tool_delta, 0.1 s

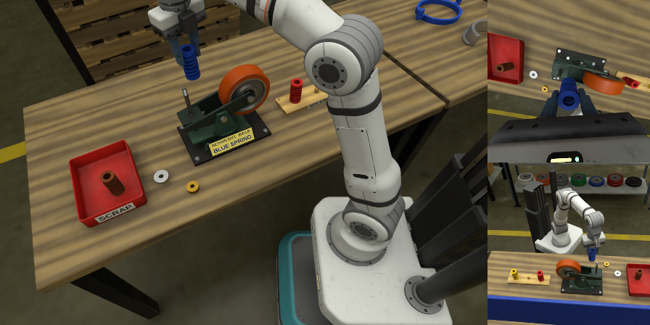R -155 431 614, 1 100 0, 73 -1 69, 38. Base. Camera 741, -5 82 57, 100 6 0

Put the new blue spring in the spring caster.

R509472514500500493491 B500500500
